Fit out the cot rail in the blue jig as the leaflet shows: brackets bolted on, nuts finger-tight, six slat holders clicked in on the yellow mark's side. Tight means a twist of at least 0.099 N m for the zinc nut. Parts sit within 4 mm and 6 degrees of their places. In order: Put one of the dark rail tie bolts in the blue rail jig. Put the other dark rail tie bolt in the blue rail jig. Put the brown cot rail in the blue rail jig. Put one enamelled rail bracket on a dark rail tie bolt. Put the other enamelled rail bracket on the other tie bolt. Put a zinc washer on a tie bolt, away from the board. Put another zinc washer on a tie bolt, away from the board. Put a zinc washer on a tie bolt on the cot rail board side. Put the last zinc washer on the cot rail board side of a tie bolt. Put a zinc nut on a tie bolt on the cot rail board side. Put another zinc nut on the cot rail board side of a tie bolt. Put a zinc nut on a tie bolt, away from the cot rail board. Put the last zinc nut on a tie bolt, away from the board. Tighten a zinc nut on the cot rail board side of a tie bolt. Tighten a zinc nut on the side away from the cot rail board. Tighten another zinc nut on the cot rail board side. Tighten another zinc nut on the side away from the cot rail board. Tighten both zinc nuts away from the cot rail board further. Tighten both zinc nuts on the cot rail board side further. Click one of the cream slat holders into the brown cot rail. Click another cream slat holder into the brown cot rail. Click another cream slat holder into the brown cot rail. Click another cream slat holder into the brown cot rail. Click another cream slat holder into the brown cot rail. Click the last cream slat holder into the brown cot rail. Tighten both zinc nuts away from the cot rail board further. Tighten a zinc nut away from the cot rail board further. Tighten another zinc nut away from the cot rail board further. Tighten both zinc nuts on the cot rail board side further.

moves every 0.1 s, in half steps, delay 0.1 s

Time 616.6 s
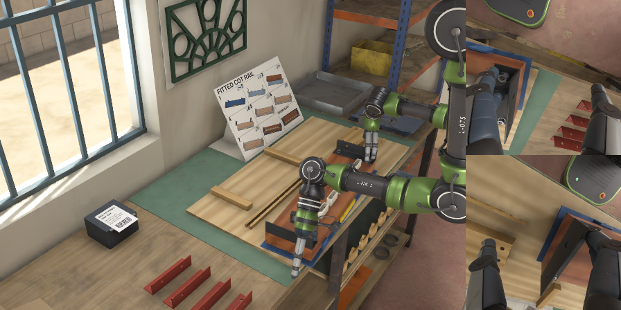C533 R619737628500600499488499401126t500414641i512555646m488576646e679666554 L543737494500600501461501408126t500586640i512424646m488446646e620665462

Ri500495502 Lm500506502
Ri500494503 Li500502499m500496502
Ri500493504 Li500504500m500498502
Ri500492503 Li500505500m500498502
Ri500492502 Li500508501m500496502
Ri500492501 Li500510502m500493501
Ri500492499 L502506500i500514503m500490500
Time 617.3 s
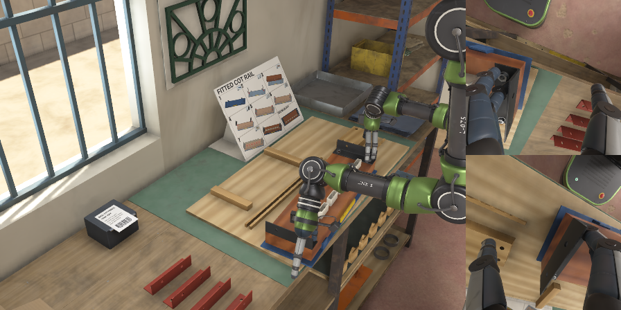C533 R619737628500600498488498401126t500414641i512554648m488576646e679666554 L543737493500600501461501408126t500586640i512427646m488445648e620665462

Ri500494498 Li500517503m500484497
R500506500504500500500i500496497 Li500521504m500480494
Li500524504m500476491
Li500526504m500475490
Ri500496501 Lm500475489
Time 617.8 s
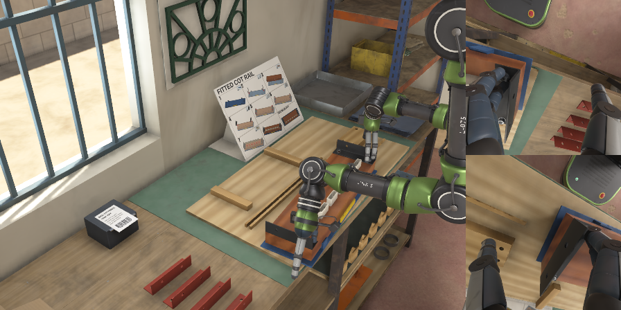C533 R618737628500600499489499401126t500414641i512554645m488576646e679666554 L543737493500600501461501408126t500586640i512433646m488435648e620665462

Ri500496503 Li500521502m500489495
Ri500493505 Li500518501m500506503
Ri500490505 Li500518501m500512507
Ri500501503m500493501 Li500519501m500513507
Ri500505502m500491502 Li500521500
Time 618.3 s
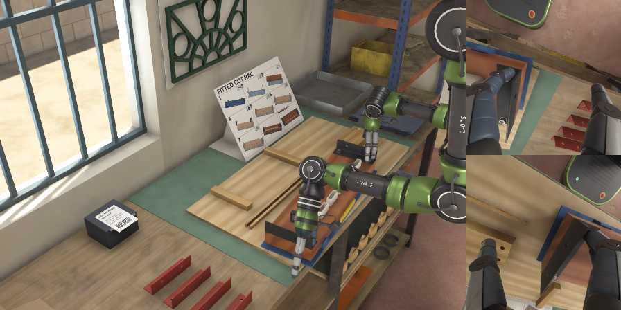C533 R618737628500600499489499401126t500414641i512554647m488576645e679666554 L543737494500600502461502408126t500586640i512447649m488418642e620665462

Ri500510500m500491502 Li500522500
Ri500514498m500491501 Lm500502501
Ri500519496m500490502
Ri500523493m500489502
Ri500525492m500490502 Li500515500
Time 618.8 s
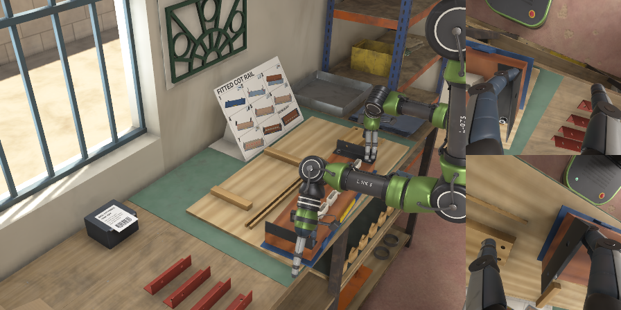C533 R618737628500600498489498401126t500414641i512558649m488570646e679666554 L543737494500600502461502408126t500586640i512454649m488426646e620665462

Ri500525491
R501506494i500525491
Ri500525491
hold
Ri500525490
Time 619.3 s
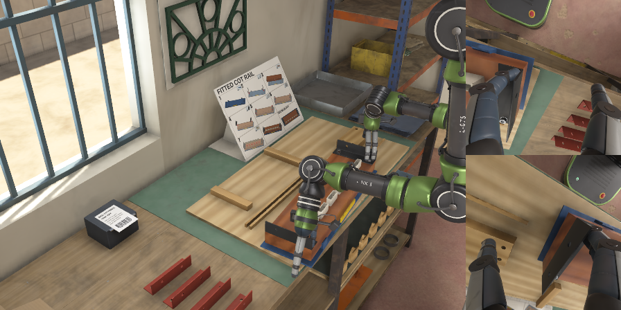C533 R619737629500600499489499401126t500414641i512562648m488572645e679666554 L543737494500600501461502408126t500586640i512456649m488426646e620665462

hold
hold
R515504488502530500500 L490508499498522502500
R530504483502560500500 L479508504498542504500
R541504476502582498500 L473508511496558504500
